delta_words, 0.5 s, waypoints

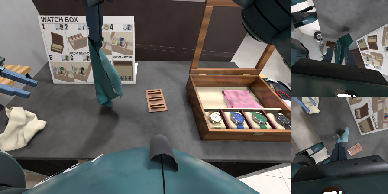R -116 118 300, -25 97 7, 27 0 96, 2. L -332 246 248, 76 64 8, -11 -1 99, 34. Base. Head 6 49. Camera 434, 0 75 66, 100 0 0

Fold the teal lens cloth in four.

R right 19 up 39 near 4 ccw 3 tipright 1 close 1 L right 0 B500500500 E500500
